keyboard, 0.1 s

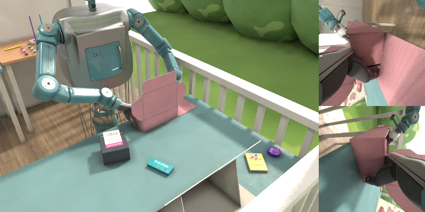R -129 834 1105, 42 74 -53, 79 -1 61, 19, tips 16 39 125, 21 74 126, 4 72 126. L 62 850 1247, 39 71 -58, 83 0 55, 0, tips 15 -36 124, 21 -49 125, 4 -51 124. Base. Camera 1628, -1 55 84, 100 2 0

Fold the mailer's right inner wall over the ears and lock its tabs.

R> x4 thumb 0 -2 -1 index 0 -2 0
